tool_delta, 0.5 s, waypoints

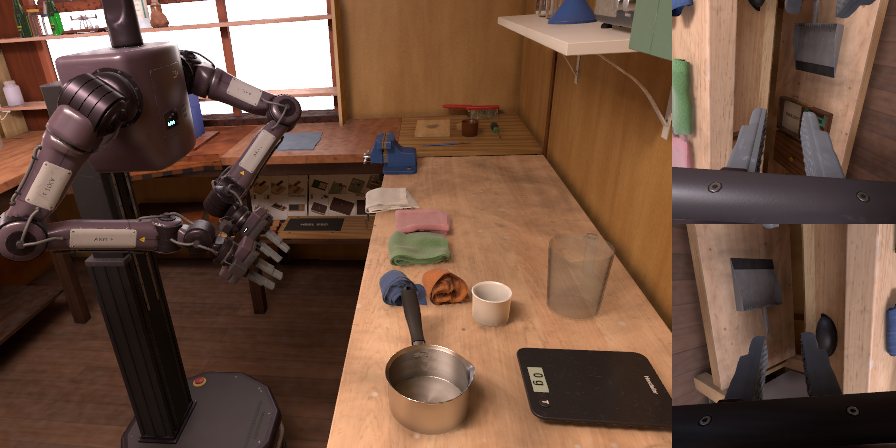R -201 627 1064, 76 65 5, 65 -75 -8, 27. L -190 602 1159, 72 65 -24, -65 75 8, 27. Base. Camera 1514, -3 42 91, 100 7 0

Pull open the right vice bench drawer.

R491426563 L500500501500500500500 B500500500
